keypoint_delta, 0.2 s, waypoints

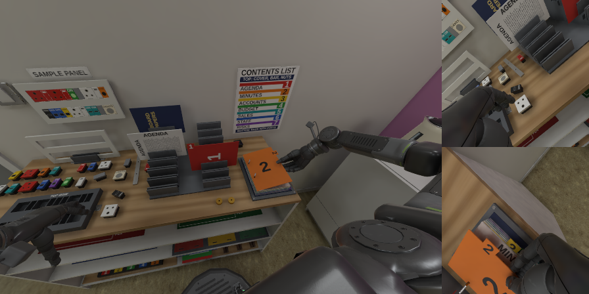R 268 502 450, -94 32 -13, 28 93 25, 0, tips 15 40 124, 20 53 126, 4 51 125, -13 48 121, -27 48 109. L -393 436 135, 0 100 0, 8 0 -100, 96, tips 15 12 123, 21 -106 124, 4 -106 125, -13 -107 122, -28 -104 102. Base. Camera 579, 0 67 74, 100 -1 0

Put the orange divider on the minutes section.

R499498500498497499501506502t500496500i501506500m500505500r500506500l499506500 L500500500 B500499500
